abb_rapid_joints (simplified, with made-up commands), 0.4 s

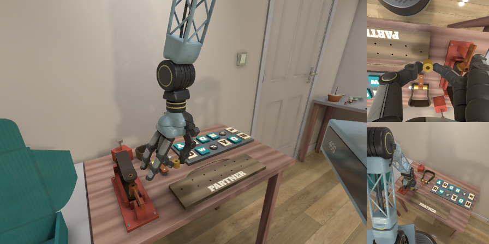R joints 10 32 -2 128 9 19 -76, 553 -95 156, 2 3 -100, 56 82 4, 19, tips 0 -23 175, 30 106 171, 0 20 177, -30 100 174. Torso joints 572. Camera 335 353 497, 36 -85 -38, -92 -38 -2
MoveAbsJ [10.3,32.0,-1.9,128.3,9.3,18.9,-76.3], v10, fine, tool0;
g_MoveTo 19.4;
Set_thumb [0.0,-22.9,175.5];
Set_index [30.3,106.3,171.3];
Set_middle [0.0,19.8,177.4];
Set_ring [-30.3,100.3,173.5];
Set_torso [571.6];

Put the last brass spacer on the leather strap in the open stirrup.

MoveAbsJ [-0.7,35.9,-3.6,121.8,11.9,21.1,-67.7], v300, fine, tool0;
g_MoveTo 4.9;
Set_thumb [0.0,-19.8,174.2];
Set_index [30.3,111.5,167.4];
Set_middle [0.0,13.9,175.6];
Set_ring [-30.3,100.1,173.7];
